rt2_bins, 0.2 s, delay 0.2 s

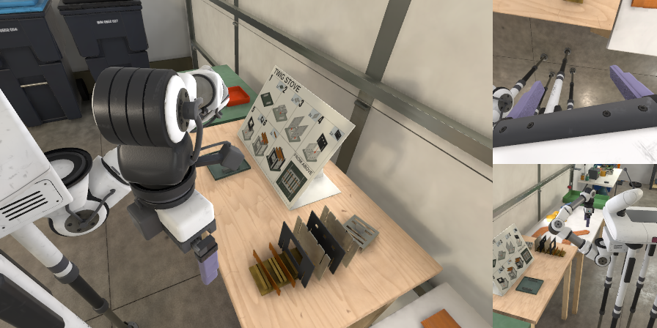R 320 -305 314, 0 0 -100, 0 -100 0, 110. Base. Camera 238 -509 653, 54 52 -67, 70 -71 2

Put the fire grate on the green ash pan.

0 128 128 128 128 128 128 0 131 119 128
